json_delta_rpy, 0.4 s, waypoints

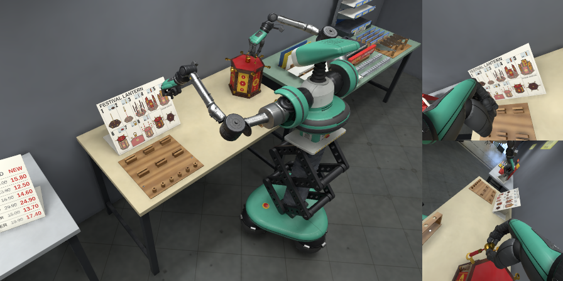R 532 -74 341, 0 1 -100, 7 100 1, 11, tips 15 35 123, 23 61 125, 7 62 125, -10 42 56, -22 42 51. L 495 552 329, 1 0 -100, -90 -44 -1, 0, tips 21 -44 80, 17 -46 124, 6 -44 74, -10 -40 67, -22 -39 60. Base. Camera -646 1263 1323, 55 -47 -69, -63 -77 3

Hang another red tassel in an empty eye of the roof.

{"right": {"position": {"x": 6.2, "y": -0.9, "z": -13.2}, "grip": 0.00, "thumb": {"thumb_x": 0.7, "thumb_y": 6.8, "thumb_z": -2.4}, "index": {"index_x": -0.6, "index_y": -3.0, "index_z": -0.9}, "middle": {"middle_x": -0.2, "middle_y": -5.0, "middle_z": -1.8}, "ring": {"ring_x": -0.5, "ring_y": -0.5, "ring_z": 0.5}, "little": {"little_x": 0.4, "little_y": 0.0, "little_z": 0.0}}, "left": {"position": {"x": 0.2, "y": -0.1, "z": 0.0}, "rotation": {"roll": 0.0, "pitch": 0.1, "yaw": -0.1}, "thumb": {"thumb_x": 0.2, "thumb_y": -0.4, "thumb_z": 0.0}, "index": {"index_x": -0.3, "index_y": -1.3, "index_z": 0.4}, "middle": {"middle_x": 0.0, "middle_y": 0.0, "middle_z": -0.1}, "ring": {"ring_x": 0.0, "ring_y": 0.0, "ring_z": -0.1}, "little": {"little_x": 0.0, "little_y": 0.0, "little_z": -0.1}}, "base": {"forward": 0.1, "left": 0.0, "turn_left": 0.0}}
